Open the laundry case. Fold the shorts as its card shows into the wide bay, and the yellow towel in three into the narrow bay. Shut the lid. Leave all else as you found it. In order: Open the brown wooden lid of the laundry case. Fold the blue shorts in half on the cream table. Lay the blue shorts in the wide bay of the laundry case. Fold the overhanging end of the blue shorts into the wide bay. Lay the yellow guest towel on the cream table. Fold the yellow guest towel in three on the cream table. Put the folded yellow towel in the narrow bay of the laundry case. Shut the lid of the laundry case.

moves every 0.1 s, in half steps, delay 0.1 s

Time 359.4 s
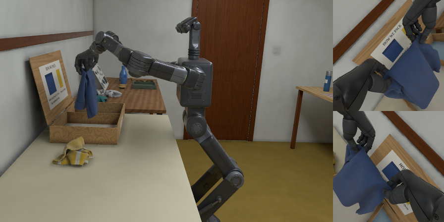C514 R392564741485599493412483455000t523544622i521561628m505554626r488547621l472549610e458568805 L394564697484599505592516466000t521453620i519436627m505443626r487449622l473447609e476541630

R464500503495500509500 L464498501503498510500
R464502501495498509500 L464500501503500510500
R464502501495498509500 L464500501503500510500
R462502501495500509500 L462502499503500510500
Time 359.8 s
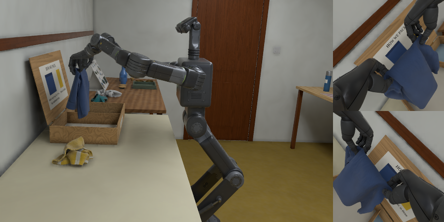C514 R384564741480597489414477454000t523544622i521561628m505554626r488547621l472549610e457569804 L386564697478597508591523467000t521452620i519436627m505443626r487449622l473447609e474543633

R462500501495500509500 L464502501503500510500e490506515
R462502503495500509500 L464502501503500510500
R466508503495500509500 L466506501503498510500
R468514500497500508500 L469514498503498508500
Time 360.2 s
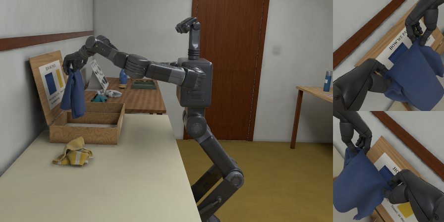C514 R375565741474596486416471455000t524545622i521561628m505554626r488547621l472549610e457570802 L378565697472596510590529467000t521452620i519436627m505443626r487449622l473447609e472545636

R471520498497500508500m500487493 L473520498503500508500
R474524500497500506500 L475524497503500508500i501530487
R476526499495502507500i498467485 L475526497503500508500
R476526499495500507500t498533480 L476528499503500508500
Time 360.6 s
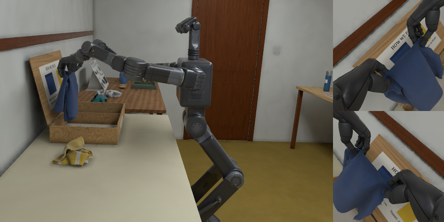C514 R368570740470594484417466456000t523545622i520561628m501552625r488547621l472549610e457573800 L371570697468594511588534468000t521452620i519436627m505443626r487449622l473447609e470550637

R476526499497500508500 L476526499503500508500
R474528500497500508500 L476528499503500508500
R478530499497500506500 L478528499503500508500
R480532499497500504500i497466485 L480532499
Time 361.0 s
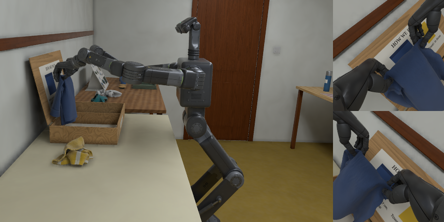C514 R362577740465592481419461456000t524545621i522562628m501552625r488547621l472549610e457576798 L365577696463592513586539469000t521452620i519436627m505443626r487449622l473447609e469555639

R484532500497500504500t497533480 L484530498501500506500
R486536502499502504500 L486534498501500506500e495516509
R488534500499502504500m504489494 L488534500
R488532500499500504500 L490532499503498504500
